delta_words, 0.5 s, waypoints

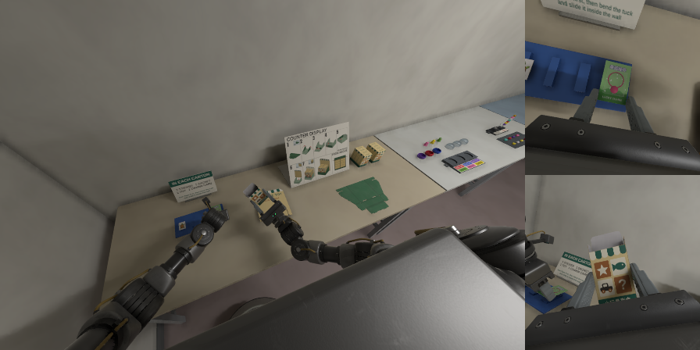R -17 650 439, -66 -25 71, 72 -48 51, 60. L -223 786 415, -19 84 51, 94 1 34, 49. Base. Camera 1634, 0 75 66, 100 0 0

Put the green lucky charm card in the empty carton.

R right 0 close 3 L right 25 up 75 near 18 tipnear 2 cw 32 tipleft 22 close 1
